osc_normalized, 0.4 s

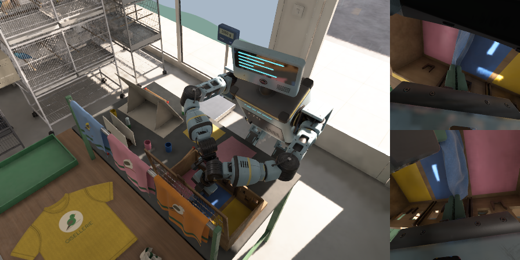R 565 32 94, 1 20 -98, -1 -98 -20, 3. L 680 33 96, 19 -31 -93, 0 95 -31, 2. Base. Camera 1199 510 1242, -51 -48 -72, -69 73 0

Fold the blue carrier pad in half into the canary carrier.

[0.005, 0.110, -0.081, 0.000, 0.000, 0.000, 0.90, 0.007, 0.107, -0.080, 0.000, 0.000, 0.000, 1.00, 0.000, 0.000, 0.000]
